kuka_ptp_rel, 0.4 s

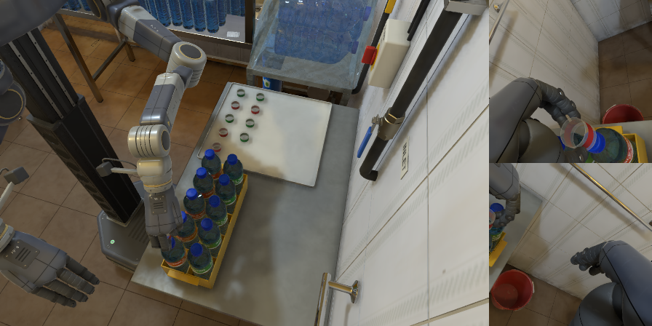R joints 88 63 -50 109 69 -97 2, 400 -430 358, 0 0 -100, 100 0 0, 96, tips 15 -12 123, 21 106 124, 4 106 125, -13 107 122, -28 104 102. L joints -20 77 -70 54 59 -62 14, 493 -265 264, 0 0 -100, -53 85 0, 28, tips 15 -25 124, 24 -69 125, 6 -67 124, -10 -42 56, -22 -42 51. Torso joints 730. Base. Camera 790 -457 995, -23 51 -83, 92 40 -1

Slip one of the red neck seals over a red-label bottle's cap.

L: PTP_REL {A1 -0.09, A2 -1.09, A3 -0.13, A4 -0.86, A5 -0.42, A6 1.25, A7 -0.69}
L: GRIP(13.2)
